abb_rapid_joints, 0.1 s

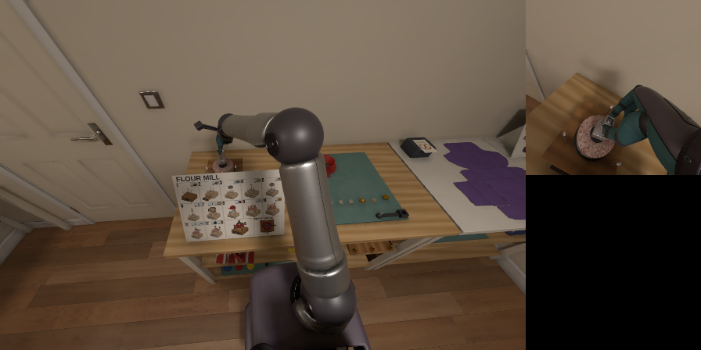R joints -20 38 7 78 -12 25 34, 650 298 220, -2 26 -96, 100 7 0, 7, tips 16 28 125, 16 56 125, 6 45 62, -10 43 56, -22 42 51. Torso joints 726. Base. Camera 18 149 758, 65 -5 -76, -8 -100 0
MoveAbsJ [-20.0,37.9,7.1,78.2,-11.8,24.8,34.3], vmax, fine, tool0;
g_MoveTo 7.0;
Set_thumb [16.2,28.2,124.9];
Set_index [16.1,55.5,125.2];
Set_middle [6.4,44.8,62.5];
Set_ring [-10.0,43.0,55.8];
Set_little [-22.0,41.9,50.8];
Set_torso [726.5];
Set_base [0.0,0.0,0.0];

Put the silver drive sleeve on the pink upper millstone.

MoveAbsJ [-21.6,38.0,5.3,78.3,-12.3,24.5,36.6], vmax, fine, tool0;
g_MoveTo 0.0;
Set_thumb [17.0,49.7,118.4];
Set_index [18.2,41.8,119.8];
Set_middle [6.3,45.0,62.8];
Set_ring [-10.4,42.4,55.8];
Set_little [-21.6,41.9,50.7];
Set_base [0.1,0.0,0.0];
